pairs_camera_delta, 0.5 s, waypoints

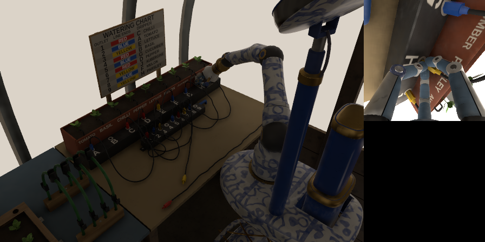R 96 -209 1816, -53 37 76, -48 -87 8, 1, tips 0 -1 143, 12 3 146, -9 6 146. Base. Camera 1037, -1 -79 -62

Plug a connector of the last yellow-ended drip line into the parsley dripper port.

position x=+1 y=+1 z=+1 rotation rx=-2.2 ry=+1.5 rz=-1.9 grip=+4 thumb thumb_x=+0 thumb_y=+9 thumb_z=-6 index index_x=-22 index_y=-9 index_z=-14 middle middle_x=+20 middle_y=-13 middle_z=-14 | base forward=+0 left=+0 turn_left=+0.0
